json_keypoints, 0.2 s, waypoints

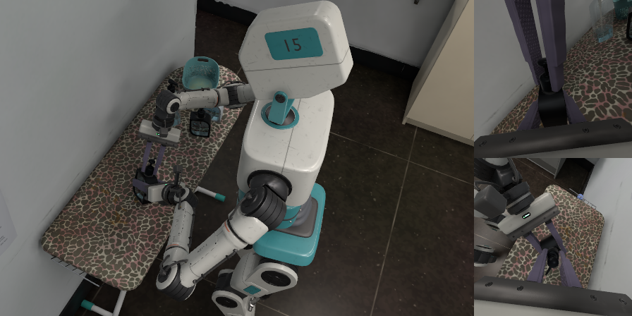R 455 -15 852, 13 39 -91, 97 13 19, 29. L 479 -2 785, 74 -42 -52, -64 -67 -37, 45. Base. Camera 48 920 2207, 8 -62 -78, -96 -25 10
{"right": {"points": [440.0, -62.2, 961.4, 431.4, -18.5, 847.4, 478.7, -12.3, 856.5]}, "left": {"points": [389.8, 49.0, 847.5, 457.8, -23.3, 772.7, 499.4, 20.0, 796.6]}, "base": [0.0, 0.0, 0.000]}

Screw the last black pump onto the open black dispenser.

{"right": {"points": [439.9, -62.3, 960.8, 411.2, -11.1, 847.1, 498.8, -21.4, 854.9]}, "left": {"points": [389.1, 49.7, 848.3, 460.6, -19.0, 775.5, 495.8, 17.7, 796.0]}}
